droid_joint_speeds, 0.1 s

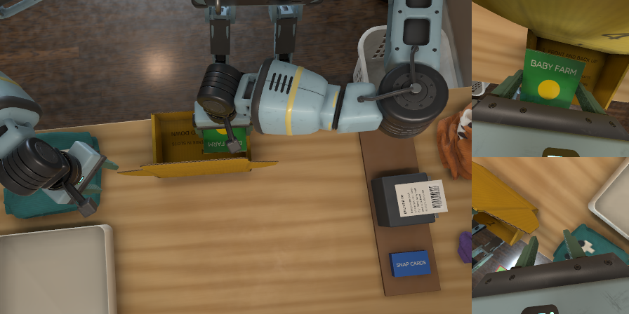R joints 118 68 -92 105 101 -83 -16, 474 -349 177, -1 20 -98, 79 -60 -13, 51. L joints 120 -4 -103 103 -96 79 -70, 366 -92 118, 15 1 -99, 3 -100 0, 100. Torso joints 422. Base. Camera 552 -72 942, -15 1 -99, 2 100 0

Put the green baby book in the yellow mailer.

[0.00, -0.01, 0.00, 0.00, 0.00, 0.00, 0.01, 0.54, -0.22, -0.48, -0.11, -0.65, -0.08, -0.06, -0.07, 0.13, 0.000, 0.000, 0.000, 0.00]
